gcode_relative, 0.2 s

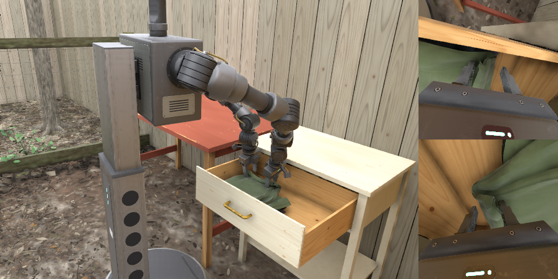R 577 -78 675, 16 31 -94, -96 -18 -22, 49. L 551 54 676, 21 9 -97, 96 18 22, 57. Base. Camera -385 -1113 1422, 47 80 -36, 87 -50 3

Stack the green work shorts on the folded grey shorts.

T1 G91 G1 X-0.8 Y-0.9 Z-2.6 A0.7 B0.1 C0.0 S30.1
T2 G91 G1 X-0.9 Y0.5 Z-3.5 A0.1 B-0.7 C0.0 S30.1
